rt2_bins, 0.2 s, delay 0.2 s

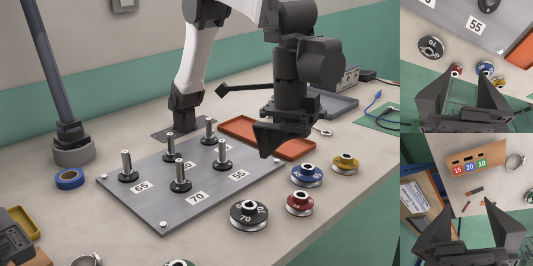R 398 -295 121, 0 0 -100, -3 100 0, 75. L 418 231 104, 9 3 -100, -25 97 1, 58. Camera 824 -286 454, -69 58 -44, 66 75 -4

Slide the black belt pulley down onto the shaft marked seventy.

0 128 128 128 128 128 128 0 134 107 117 133 123 150 57
